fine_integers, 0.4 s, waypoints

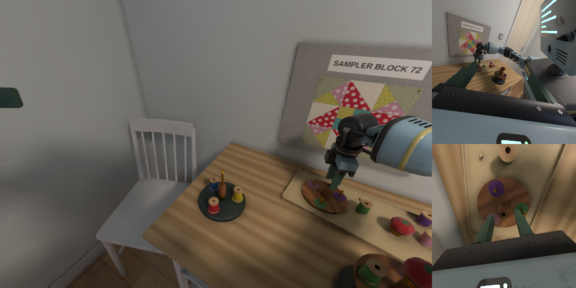R 555 -504 885, 0 0 -100, -87 49 0, 44. L 374 163 1277, -5 -100 -7, -99 4 12, 110. Base. Camera 197 -19 1338, 81 -18 -55, -22 -98 0
55476,-50359,88491,15781,-27130,8,4376,37424,16342,127735,12825,-11941,10466,11000,0,0,0

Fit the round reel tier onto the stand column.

55691,-50217,84001,15828,-27122,-1,4376,37429,16336,127728,12824,-11940,10464,11000,3,16,0
